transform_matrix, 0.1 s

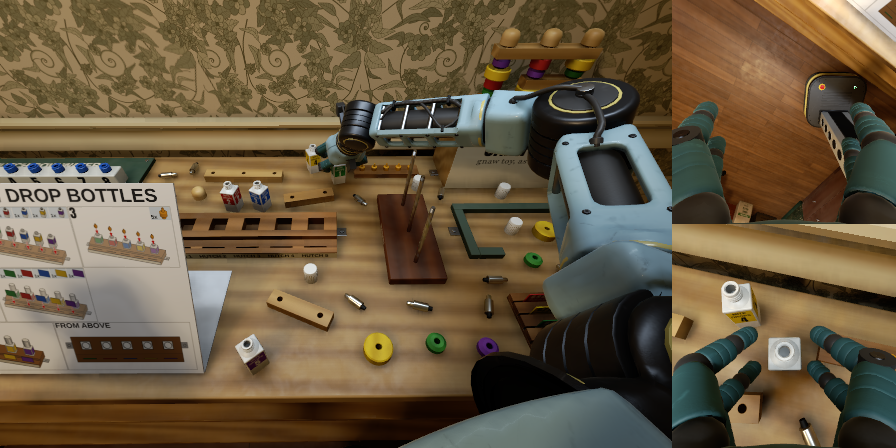R 657 -362 68, 62 -17 -77, -27 -96 0, 45, tips 19 -31 131, 19 31 131, -19 31 131, -19 -31 131. L 329 403 241, 0 0 -100, 0 -100 0, 112, tips 19 66 131, 19 -66 131, -19 -66 131, -19 66 131. Base. Head -30 48. Camera 122 -40 518, 58 -34 -74, -51 -86 0
right matrix: 0.740 -0.269 0.617 0.657 -0.206 -0.963 -0.173 -0.362 0.640 0.001 -0.768 0.068; gripper: 0.045; thumb: 0.019 -0.031 0.131; index: 0.019 0.031 0.131; middle: -0.019 0.031 0.131; ring: -0.019 -0.031 0.131
left matrix: 1.000 0.000 -0.002 0.329 0.000 -1.000 -0.002 0.403 -0.002 0.002 -1.000 0.241; gripper: 0.112; thumb: 0.019 0.066 0.131; index: 0.019 -0.066 0.131; middle: -0.019 -0.066 0.131; ring: -0.019 0.066 0.131
base: 0.000 0.000 0.000
head: -0.531 0.830

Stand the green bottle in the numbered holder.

right matrix: 0.739 -0.268 0.618 0.656 -0.205 -0.963 -0.173 -0.363 0.642 0.001 -0.767 0.052; gripper: 0.035; thumb: 0.019 -0.026 0.131; index: 0.019 0.026 0.131; middle: -0.019 0.026 0.131; ring: -0.019 -0.026 0.131
left matrix: 1.000 0.000 -0.001 0.329 0.000 -1.000 -0.001 0.403 -0.001 0.001 -1.000 0.241
